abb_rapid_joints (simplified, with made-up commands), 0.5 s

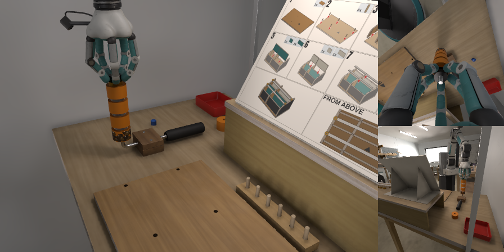R joints 14 20 105 0 55 27, 555 -120 219, -1 0 -100, 76 -65 -1, 28, tips 0 -22 147, 21 -6 147, 13 18 147, -13 17 147, -21 -7 147. Torso joints 672. Base. Camera -90 -503 455, 85 26 -45, 29 -96 0
MoveAbsJ [13.8,20.3,105.5,0.2,54.5,26.9], v10, fine, tool0;
g_MoveTo 27.6;
Set_thumb [0.0,-22.1,147.1];
Set_index [20.6,-6.3,146.9];
Set_middle [12.8,17.6,146.9];
Set_ring [-12.6,17.4,146.8];
Set_little [-21.1,-6.5,147.0];
Set_torso [671.5];
Set_base [0.0,0.0,0.0];

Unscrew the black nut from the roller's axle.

g_MoveTo 8.1;
Set_thumb [0.0,-6.3,137.7];
Set_index [0.0,0.1,133.9];
Set_middle [0.5,0.3,135.0];
Set_ring [-0.3,-0.1,134.2];
Set_little [-0.5,-0.2,134.1];
